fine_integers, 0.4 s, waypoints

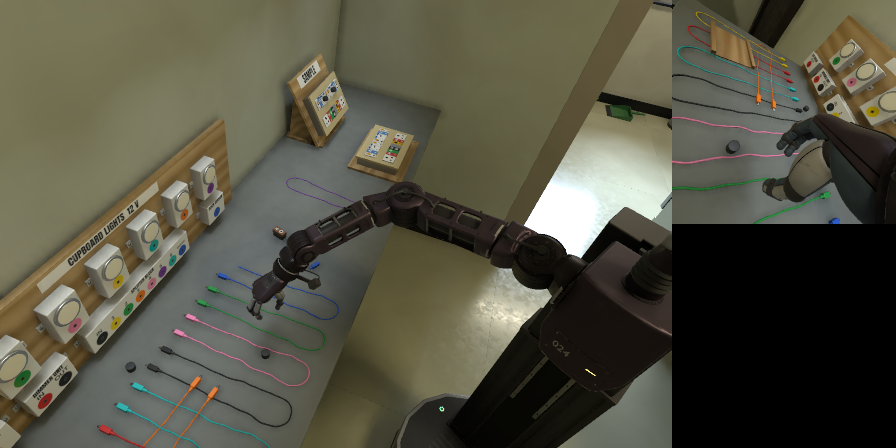R 468 -557 115, -1 0 -100, 99 -16 -1, 38, tips 13 14 105, 20 65 105, 5 65 105, -8 34 56, -18 33 50. Base. Camera 796 -39 1026, -51 -50 -70, -76 64 10
46846,-55669,11519,-23851,-20311,61,3772,1295,1429,10474,2015,6463,10526,536,6460,10528,-829,3371,5550,-1808,3285,5008,0,0,0

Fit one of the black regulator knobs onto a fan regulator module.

50457,-51315,8941,-22482,-21957,-4,3797,1308,1417,10475,2012,6469,10524,530,6508,10521,-833,3406,5544,-1775,3318,5036,-1,-9,0
